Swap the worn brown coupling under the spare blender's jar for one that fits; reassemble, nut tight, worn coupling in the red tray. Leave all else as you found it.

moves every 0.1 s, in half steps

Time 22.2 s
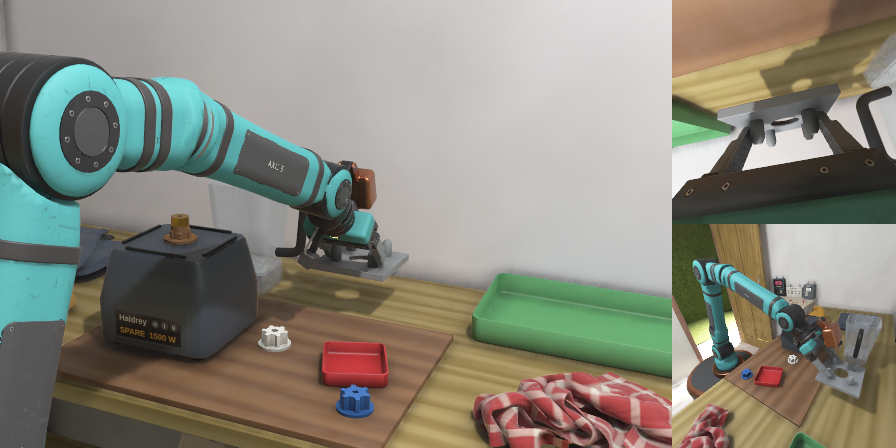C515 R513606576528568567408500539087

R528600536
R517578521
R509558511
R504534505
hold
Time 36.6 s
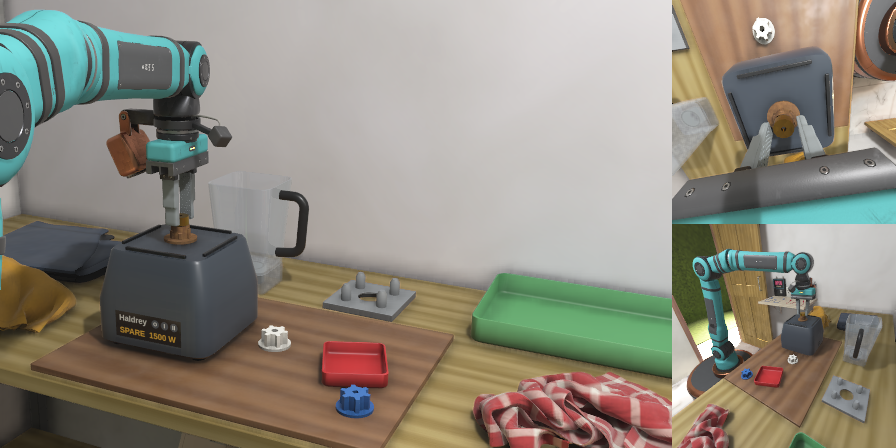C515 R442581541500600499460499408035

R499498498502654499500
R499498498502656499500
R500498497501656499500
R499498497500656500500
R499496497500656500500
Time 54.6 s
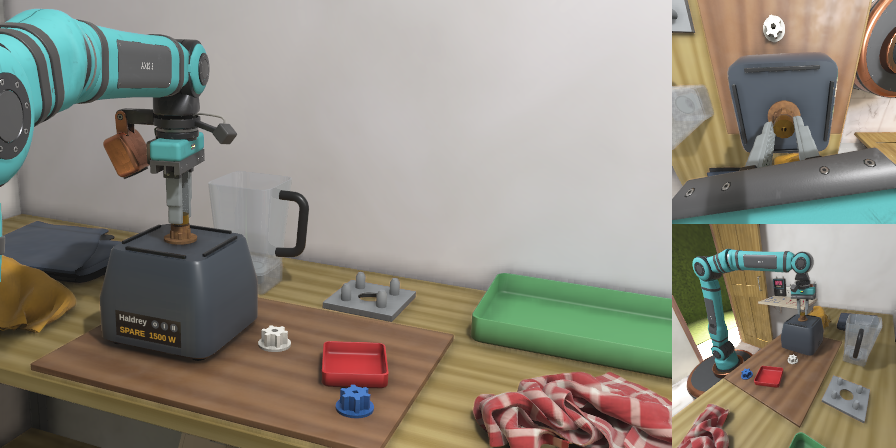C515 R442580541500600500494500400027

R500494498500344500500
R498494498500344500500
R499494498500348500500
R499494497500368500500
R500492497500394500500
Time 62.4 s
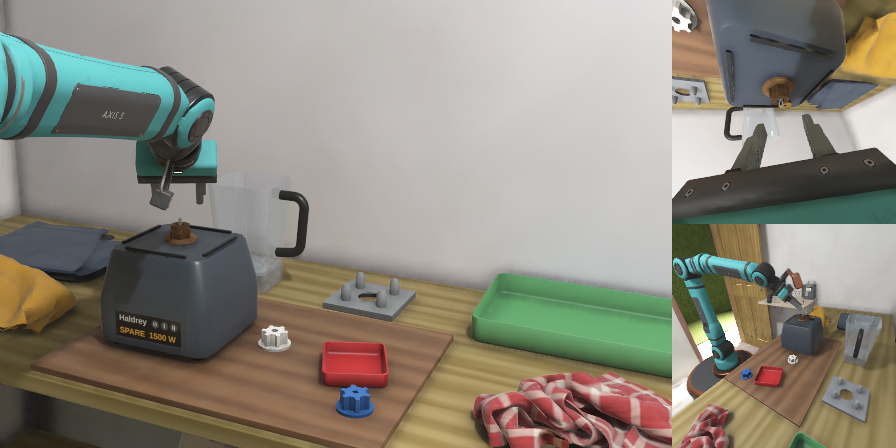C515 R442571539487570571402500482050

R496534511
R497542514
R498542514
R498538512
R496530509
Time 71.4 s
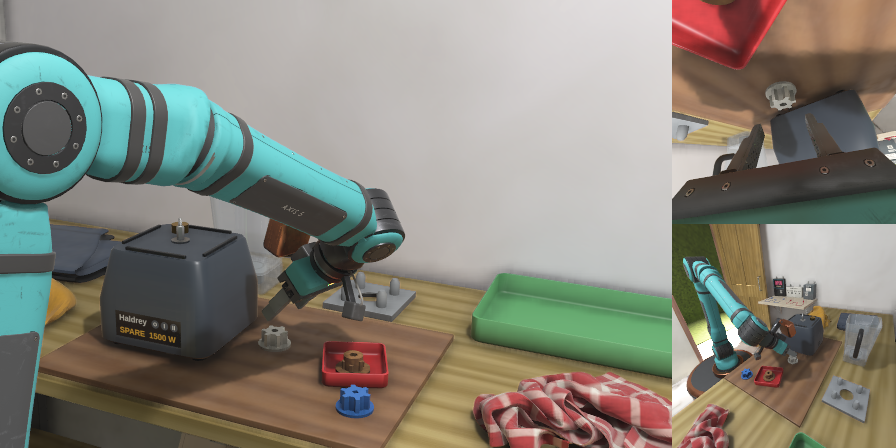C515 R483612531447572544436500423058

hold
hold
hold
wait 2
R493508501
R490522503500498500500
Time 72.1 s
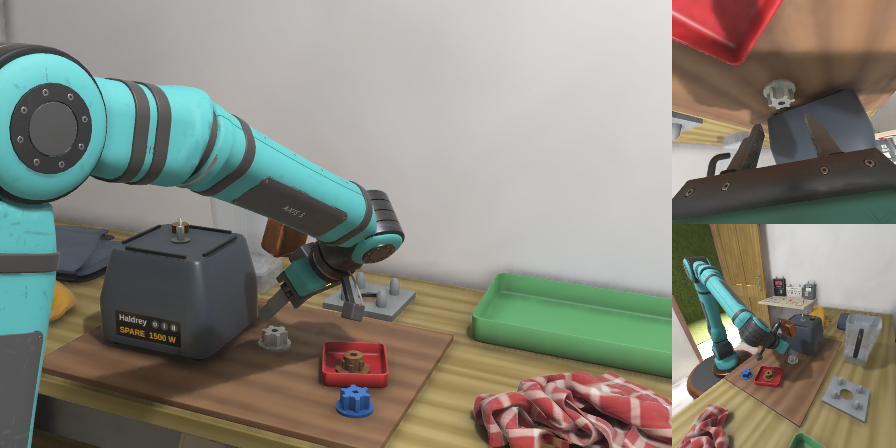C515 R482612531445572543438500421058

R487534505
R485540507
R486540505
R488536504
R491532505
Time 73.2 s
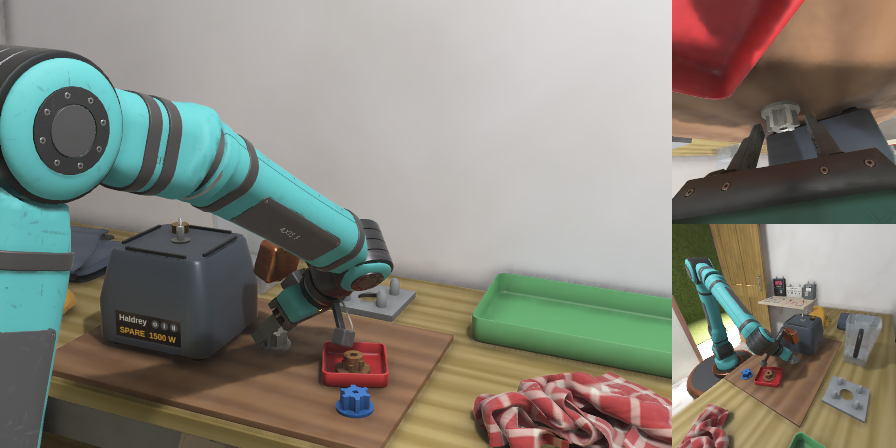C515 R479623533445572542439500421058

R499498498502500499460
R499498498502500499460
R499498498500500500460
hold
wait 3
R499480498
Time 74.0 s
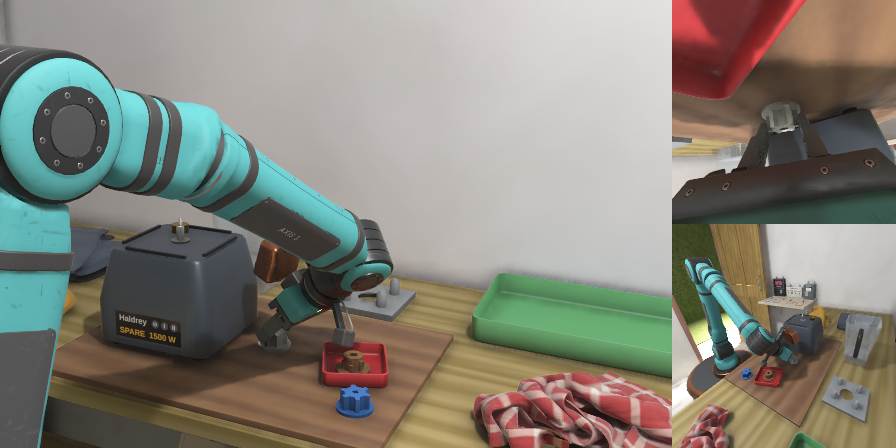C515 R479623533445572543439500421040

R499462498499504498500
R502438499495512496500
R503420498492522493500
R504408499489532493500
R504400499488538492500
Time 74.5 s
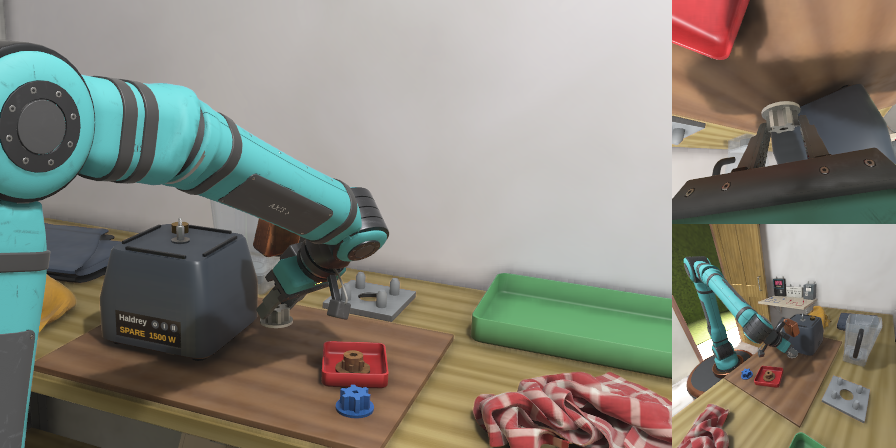C515 R479611533452575545430499428040

R500394500489542491500
R496392501491542492500
R490394502492544493500
R486392505495544493500
R478396507495544494500
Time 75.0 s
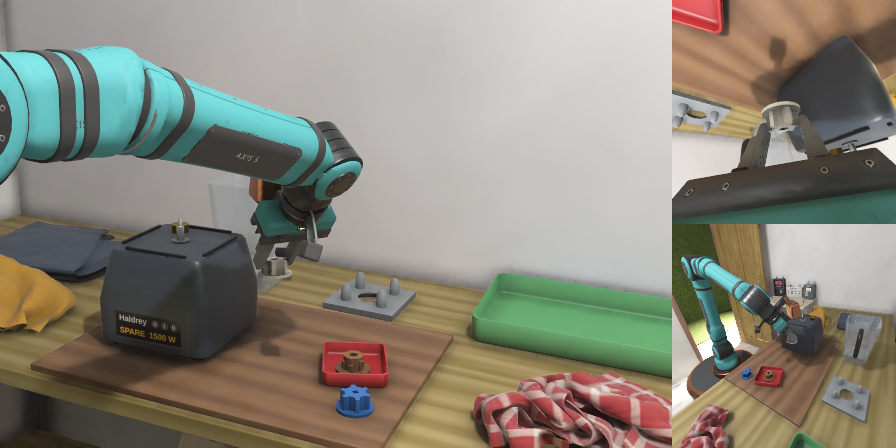C515 R478592534469580551413498451040

R471396508497544493500
R461400509498544495500
R454404510500544496500
R444410512503546497500
R435418512505546497500
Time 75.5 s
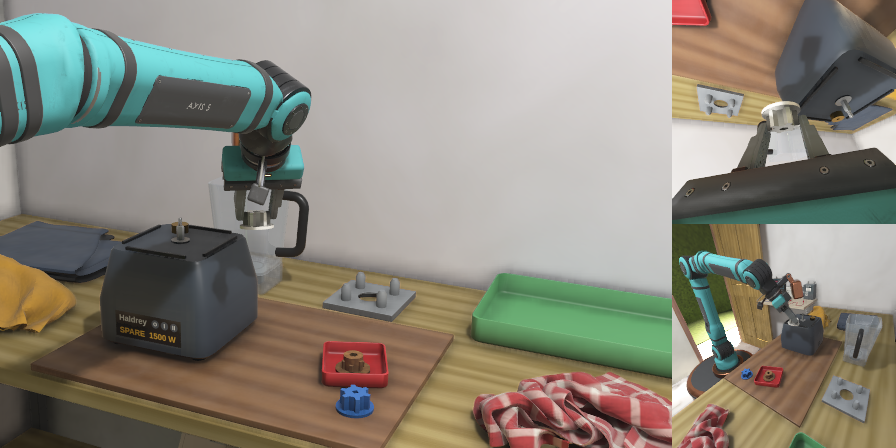C515 R471574536488581557402501478040

R426428516507546498500
R419438517507544497500
R411452518508544497500
R406466519510544499500
R404486520514542498500
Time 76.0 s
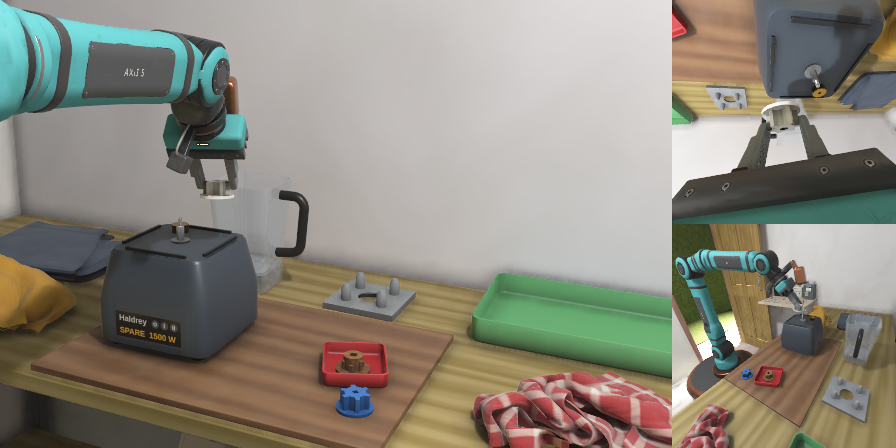C515 R455564540507579561400503507040

R407504520516542499500
R421528516516540500500
R439546514514536502500
R465552508513528501500
R482546503509518502500
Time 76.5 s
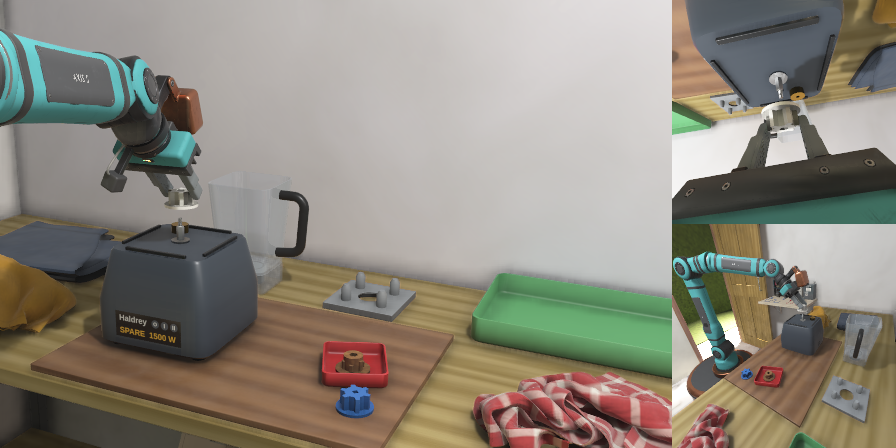C515 R443571543522573565405501531040

R494532500
hold
hold
hold
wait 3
R501498497500502500500
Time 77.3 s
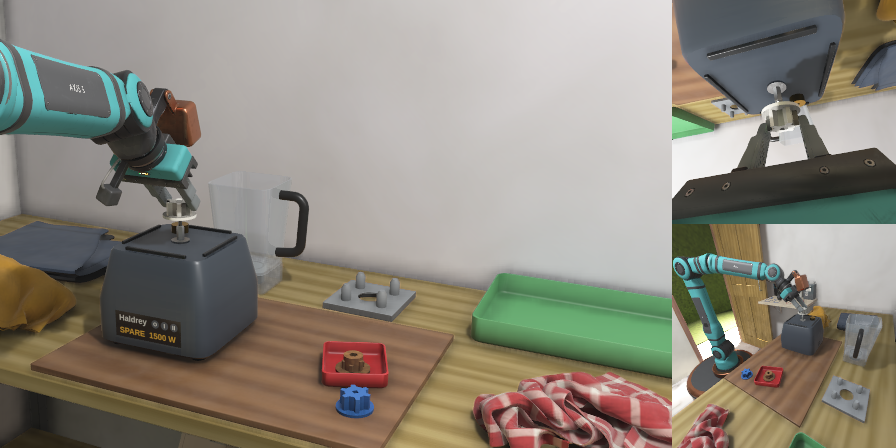C515 R442574543523572565406500534040

R503498497
hold
hold
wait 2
R499500498
R499504498
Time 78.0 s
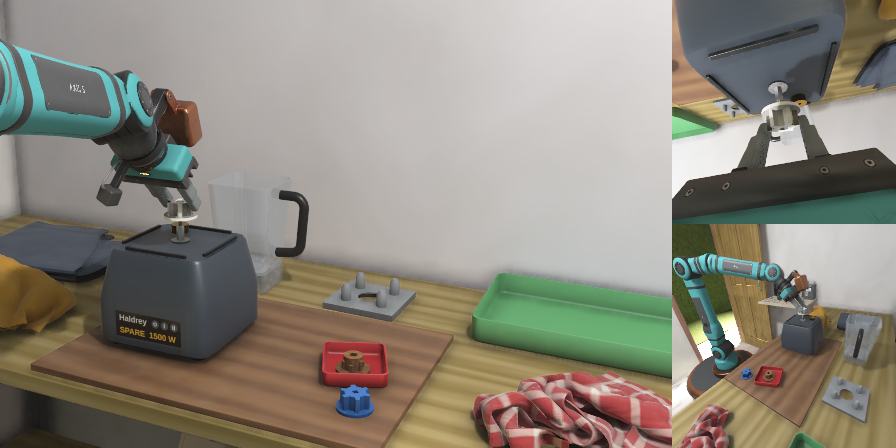C515 R443574543524572565406500534040

R499510498
R499512498
R499514498
R499514498
R499514498
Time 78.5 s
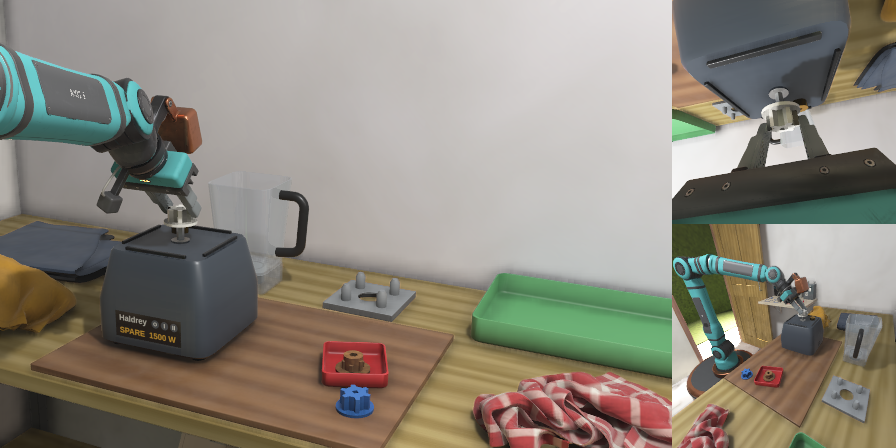C515 R443577543524572565406500534040

R499514498
R499514498
R499514498
R499514498
R499514498
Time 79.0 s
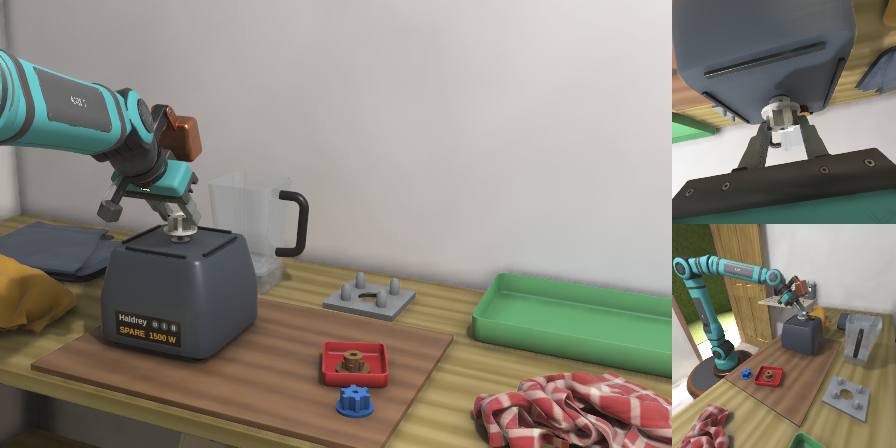C515 R443580543524572565406500534040

R499514498
R499514498
R499514498500498500500
R499514498
hold
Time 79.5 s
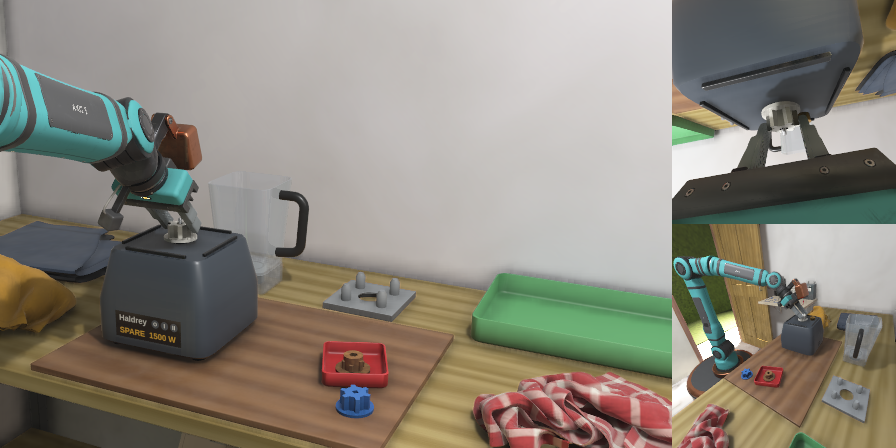C515 R442583543523572565406500534040

hold
R501502497
hold
hold
R499498498500500500500
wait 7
R499498498500500500514
hold
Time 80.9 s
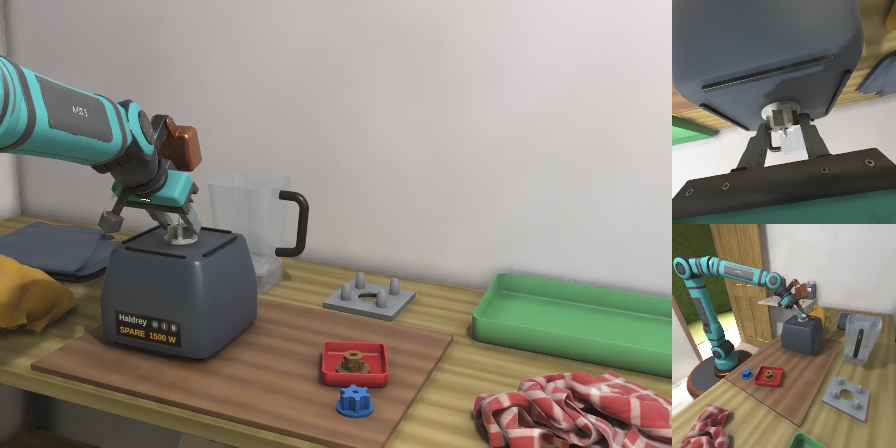C515 R442584543523572566406500534052

hold
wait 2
R501486497
R501472497
R501456497492502503500
R499446496484504508500
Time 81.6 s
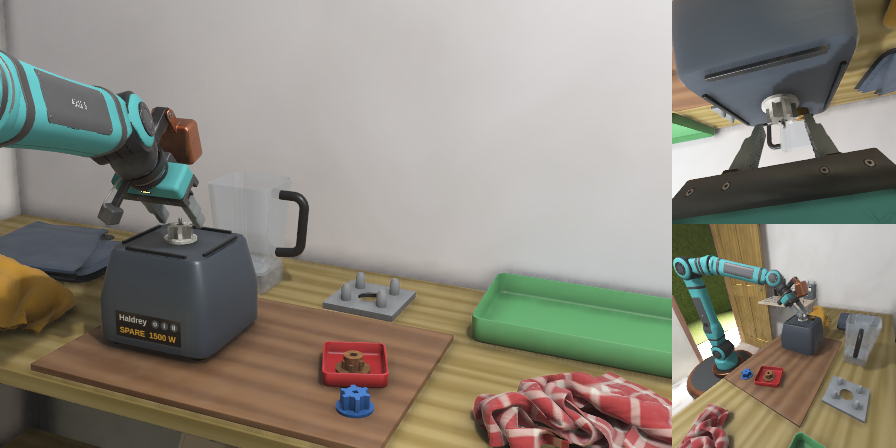C515 R443580543523573564406500534054

R498446501471506514500
R496450506463508520500
R494460513457508522500
R493472522455510522481
R491484527455510522500
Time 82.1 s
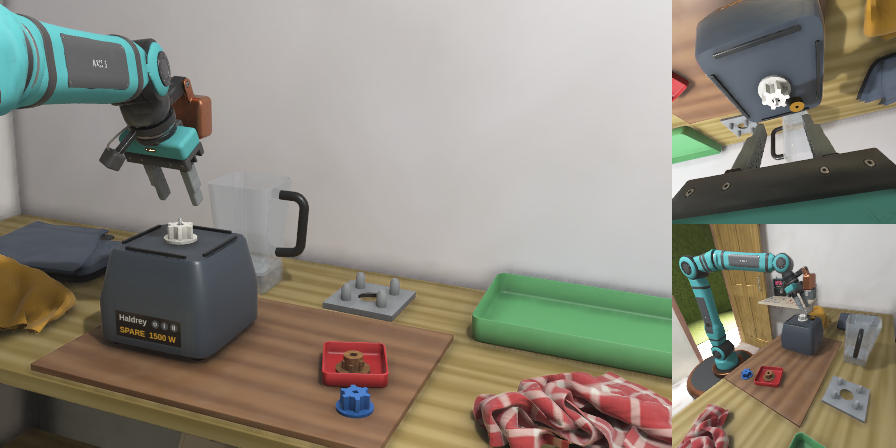C515 R442572545516589543408497539039

R490494534453510522500
R489506535452510521500
R490514535452510520500
R490522531456510519500
R490524525460510518500
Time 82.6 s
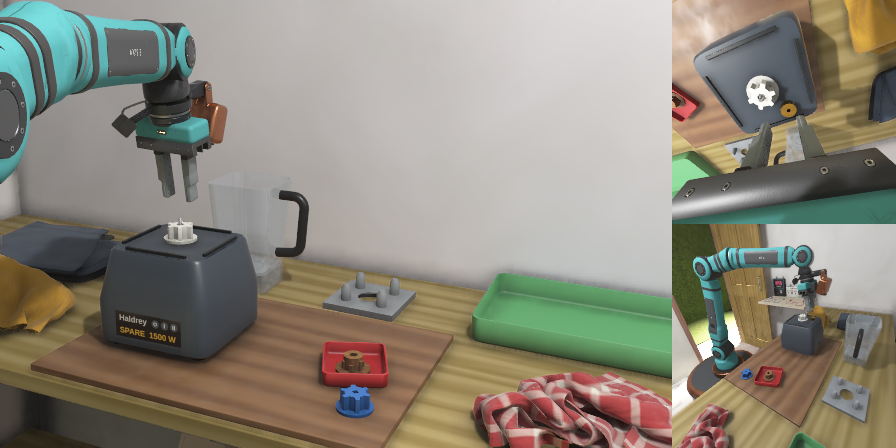C515 R440574552505599514411498546035

R493522517469508514500
R495518512476506510500
R497510506485504506500
hold
hold
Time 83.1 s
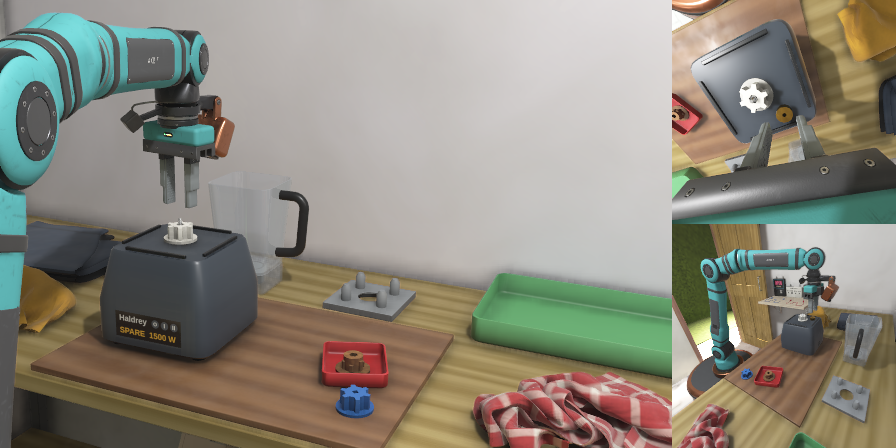C515 R439577554500600500413500549035

hold
hold
R499498498
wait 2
R499514498
R499530498500502500500
R499544498
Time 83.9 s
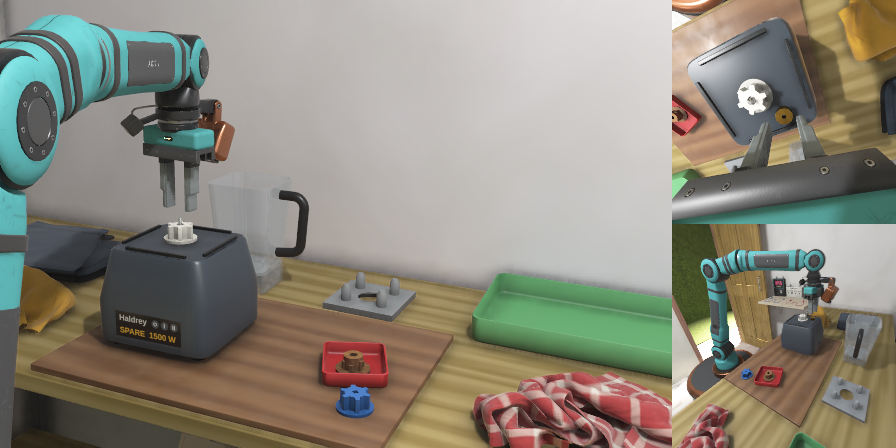C515 R439580555500600500413500550035

R499548498
R498544497
R498536497
R498524497
hold
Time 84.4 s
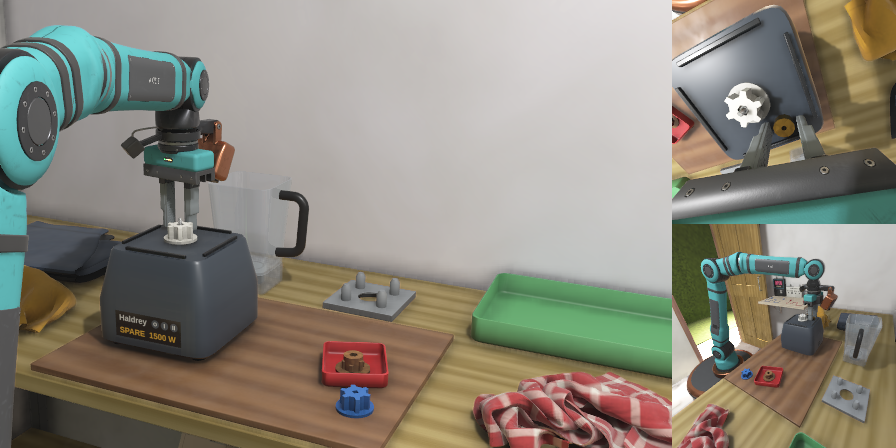C515 R439588554500600500413500550035

hold
hold
R499498498500500500487
hold
hold
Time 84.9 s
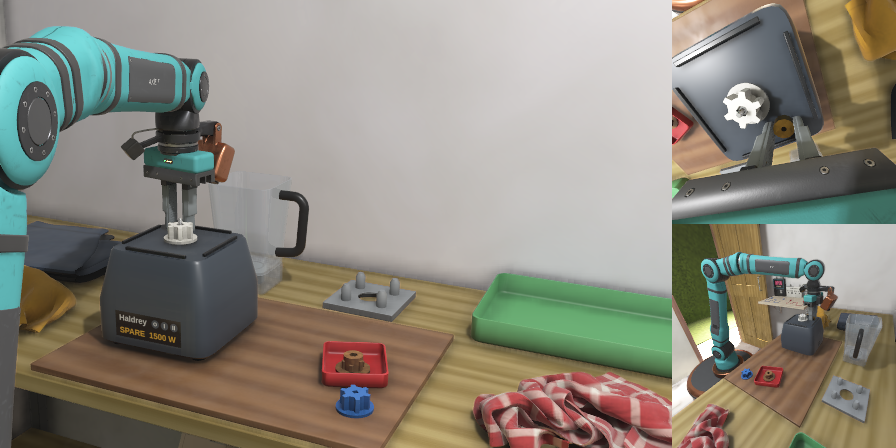C515 R439588554500600500413500550026

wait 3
R499484498500498500500
R499472498502494499500
R499462498502484499500
R501460497502474499500
R499460498500462500500
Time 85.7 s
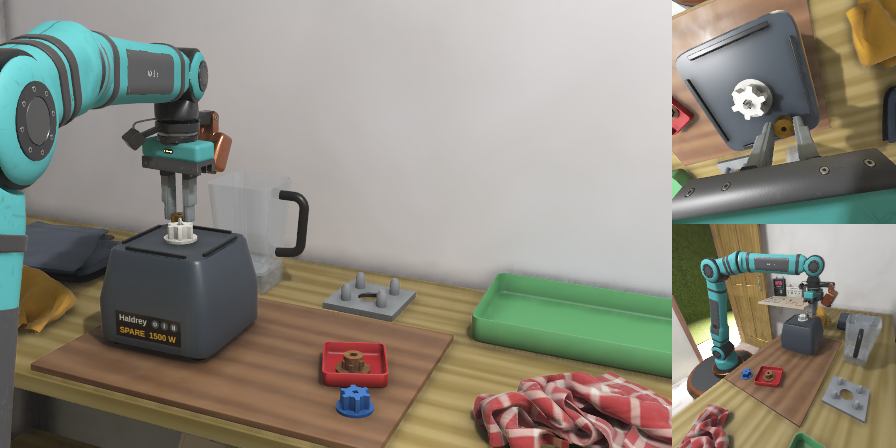C515 R439583554500600500410500543026

R501462497500454500500
R500462496500448500500
R501464491500448500500
R501470483500448500500
R503476477500448500500
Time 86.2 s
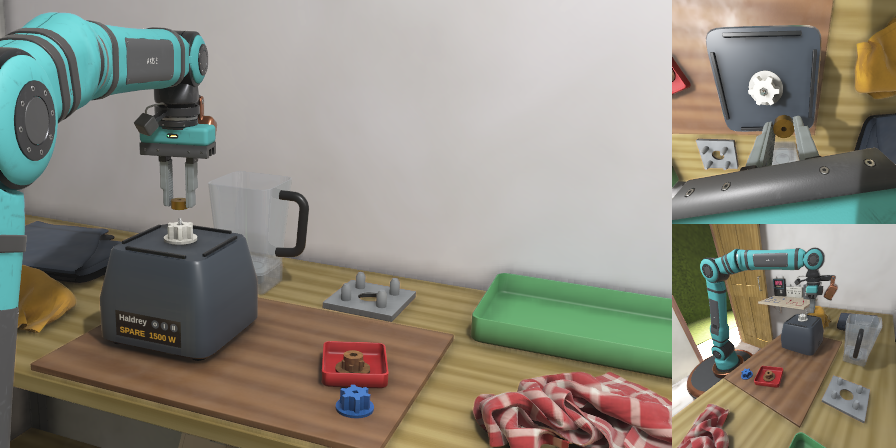C515 R439577553500600500401500511026

R505484467500446500500
R509490461500446500500
R510494456500446500500
R509496453500448500500
R509496453500448500500
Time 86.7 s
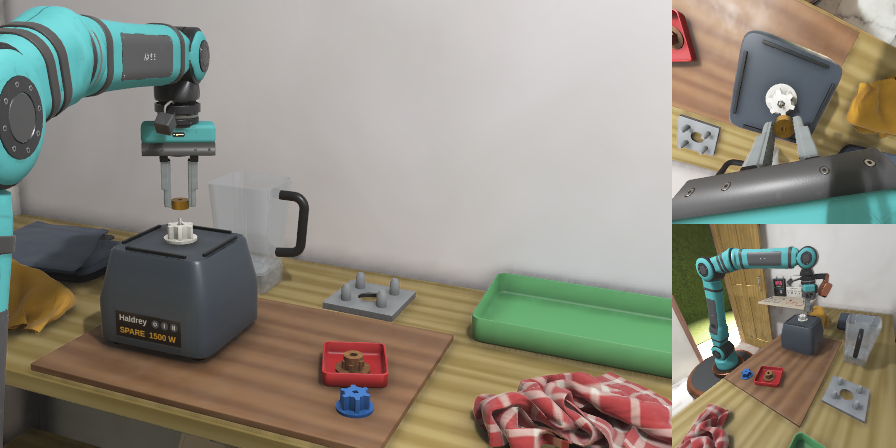C515 R441576546500600500403500476026

R507500457500450500500
R504502470500454500500
R502506482500458500500
R501508492500468500500
R499506497500476500500
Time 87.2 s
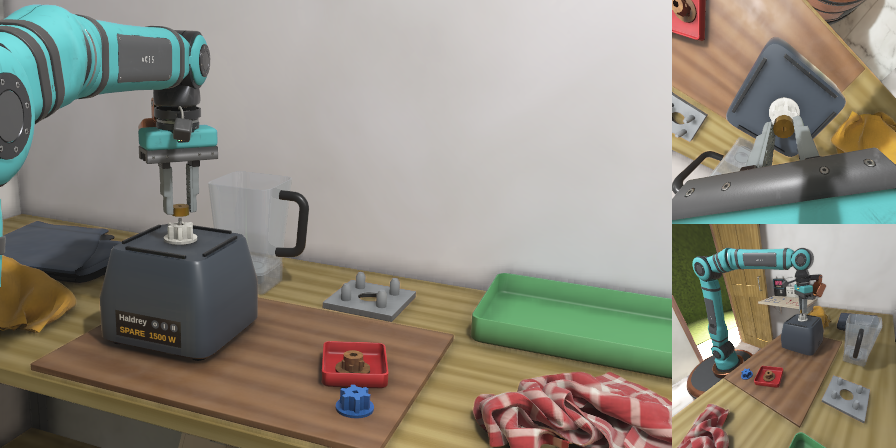C515 R442577542500600500413500451026

R499502497
hold
hold
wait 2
R499502497
R499508497
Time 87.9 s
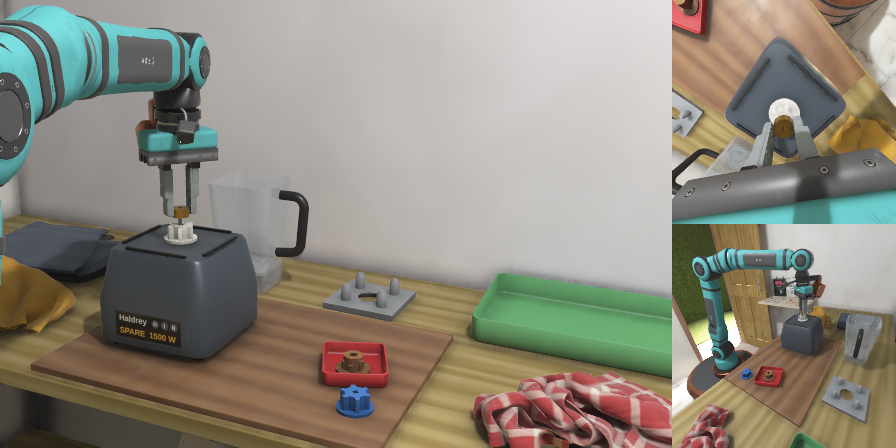C515 R442578541500600500416500446026

R499512497
R498514499
R498512499
R498510499
hold
R499496497
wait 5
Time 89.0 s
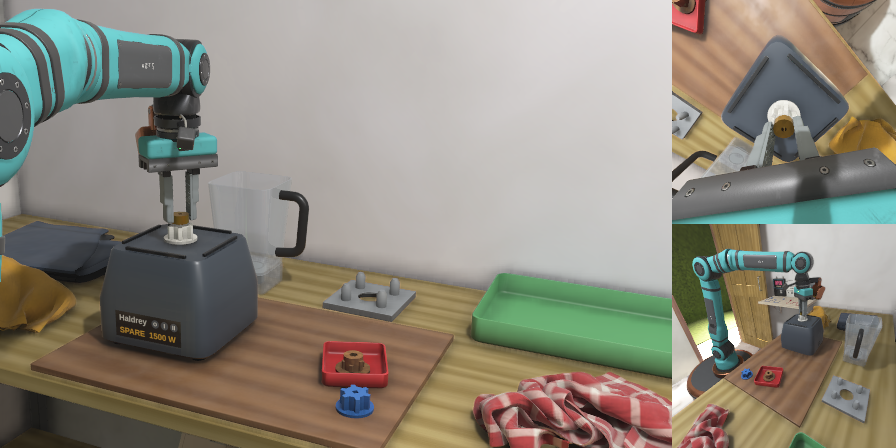C515 R442580541500600500416500446026

R501496498500522500500
R501496498500548500500
R501498498500586500500
R501498498501614498500
R501498498501636498500
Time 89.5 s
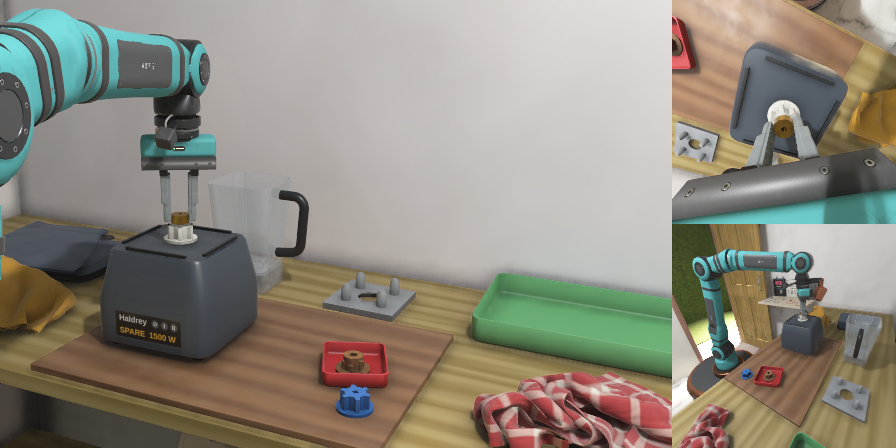C515 R442580541500600500401500486026

R500498498500646498500
R500498498500650500500
R500498498500650500500
R499498498500650500500
R501498497499650498500
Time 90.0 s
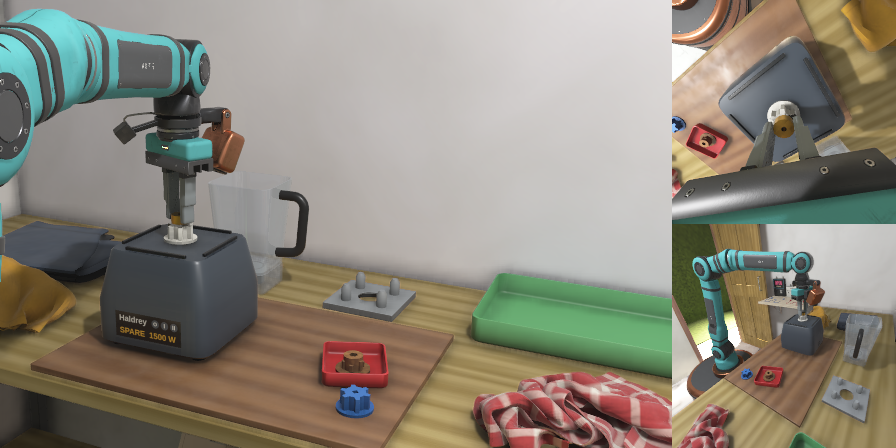C515 R442580541500600500433500574026

R500498497499650499500
R500498497498650499500
R499498497500650500500
R500498498500650500500
R500498498500652500500
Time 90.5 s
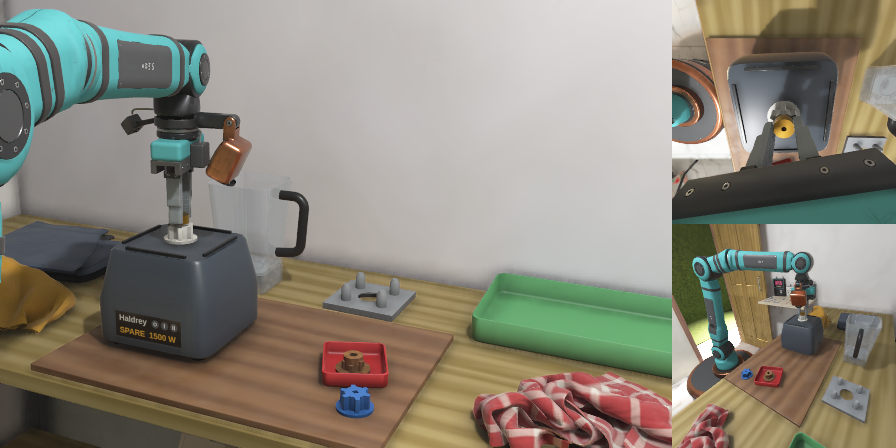C515 R442580541500600500525500597026

R500498498498652500500
R499498498500652500500
R499498498500646500500
R499498499500628500500
R500498497500604500500
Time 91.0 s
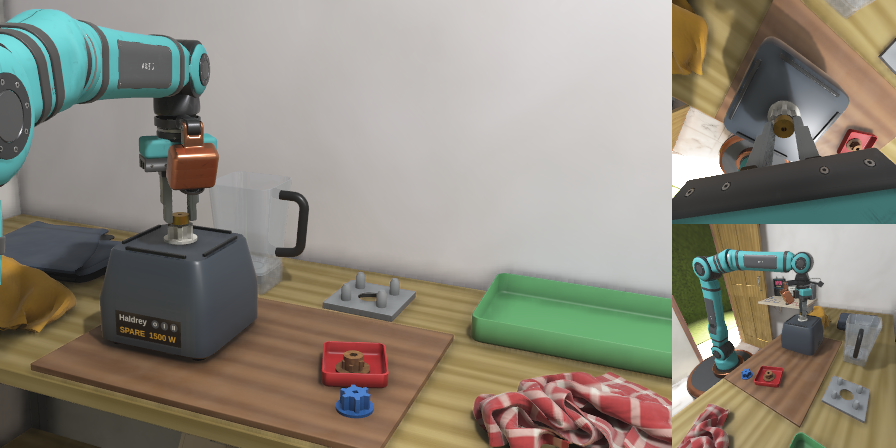C515 R442580541500600500593500536026

R501498498500568500500
hold
hold
hold
hold
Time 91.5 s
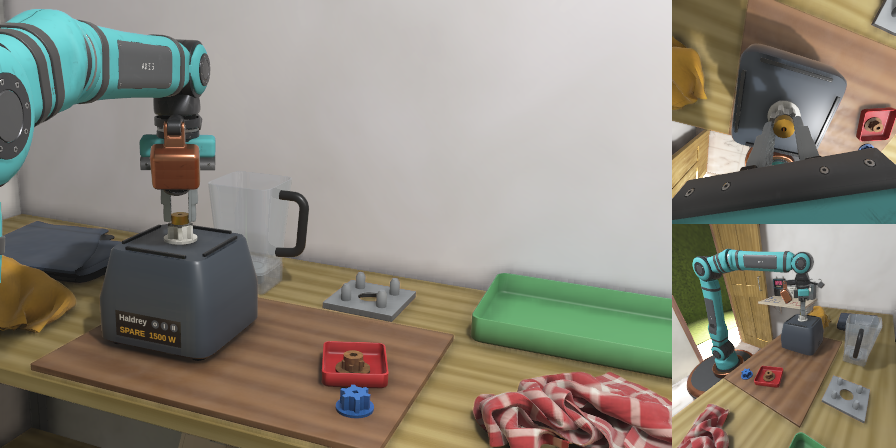C515 R442580541500600500599500515026

hold
R500498498500476500510
R500498498500450500509
R500498498500412500500
R499498498500382500500
R499498497500360500500
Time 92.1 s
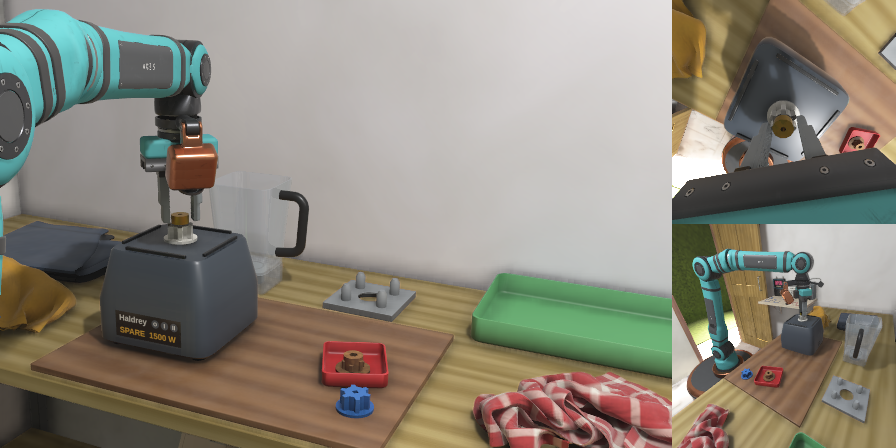C515 R442580541500600500588500548035

R498498499500350500500
R498498499500346500500
R499496498500344500500
R499496498500344500500
R499496498500344500500
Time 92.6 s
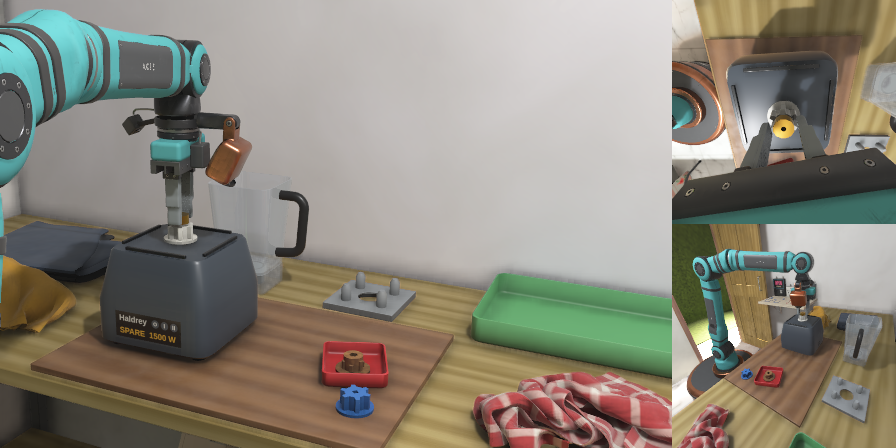C515 R442580541500600499507501600035

R500498498500346500500
R500498498502346500500
R499498497502346501500
R499498497502344501500
R499498499500344500500
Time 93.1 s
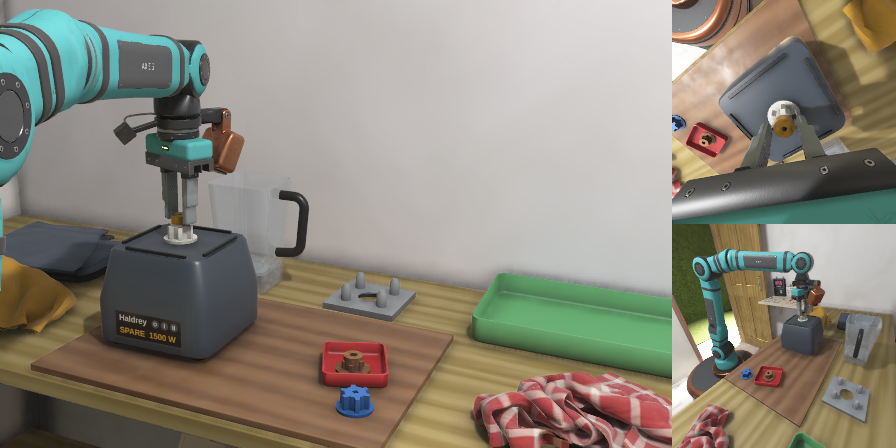C515 R442580541500600500419500559035

R499498498500344500500
R499498498500346500500
R500496498500346500500
R500496498500346500500
R498496498500344500500
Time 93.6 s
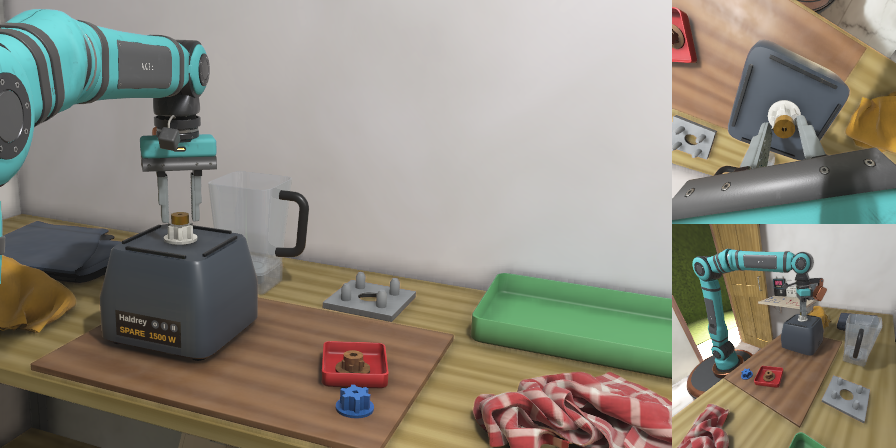C515 R442580542501600500408501462035

R499498497500344500500
R499498497500344500500
R500498497500346500500
R499498498500346500500
R499498498500346500500
